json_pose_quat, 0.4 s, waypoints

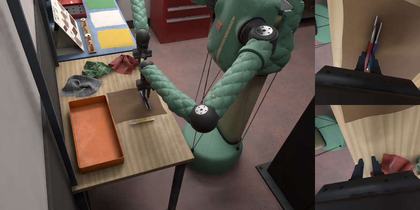R 579 -157 931, 0 0 -100, 100 0 0, 24. L 615 63 879, 0 0 -100, 100 0 0, 14. Base. Camera 967 1176 2011, -25 -65 -72, -95 31 5
{"right": {"position": [0.579, -0.157, 0.931], "rotation": [0.000, 0.706, 0.708, 0.000], "gripper": 0.024}, "left": {"position": [0.615, 0.063, 0.879], "rotation": [0.000, 0.708, 0.706, 0.000], "gripper": 0.014}, "base": [0.000, 0.000, 0.000]}

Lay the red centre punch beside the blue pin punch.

{"right": {"position": [0.579, -0.158, 0.931]}, "left": {"position": [0.616, 0.063, 0.879], "gripper": 0.027}}
